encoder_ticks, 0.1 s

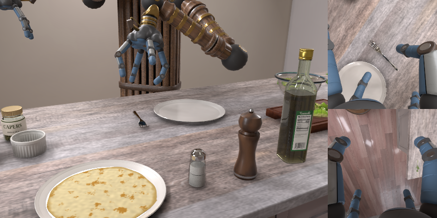R joints -40 104 83 123 81 93 105, 560 -375 266, 11 8 -99, 98 -15 10, 195, tips 0 -110 179, 109 0 179, 0 109 179, -109 0 179. L joints 59 55 -72 130 45 -108 173, 654 260 156, 47 1 -88, 51 -82 26, 99, tips 0 59 179, 146 0 158, 0 -59 179, -146 0 158. Torso joints 358. Camera 1629 670 383, -90 -30 -31, -32 95 1
1593,3228,2989,3447,2975,3102,3238,195,0,-110,179,109,0,179,0,109,179,-109,0,179,2715,2672,1224,3530,2554,821,4017,99,0,59,179,146,0,158,0,-59,179,-146,0,158,358

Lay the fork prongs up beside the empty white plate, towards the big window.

1593,3228,2990,3447,2976,3102,3238,195,0,-110,179,109,0,179,0,109,179,-109,0,179,2718,2669,1224,3537,2546,821,4015,100,0,60,179,146,0,158,0,-59,178,-146,0,158,359
